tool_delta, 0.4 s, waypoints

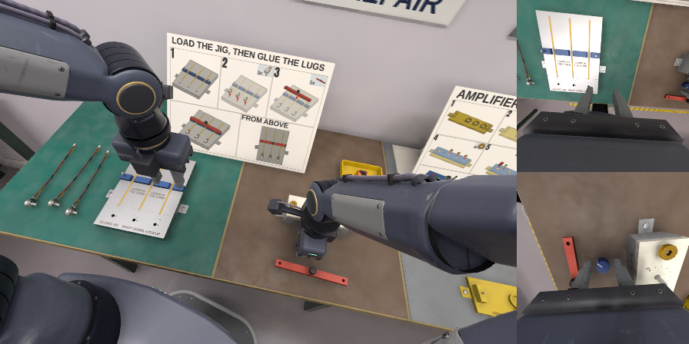R 152 555 176, 1 100 -1, 19 1 98, 42. L -145 412 252, 0 100 0, 98 0 -19, 37. Base. Camera 575, 7 83 56, 100 -8 0

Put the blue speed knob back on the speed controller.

R499500504499501500460 L500501499500501500500 B500499500
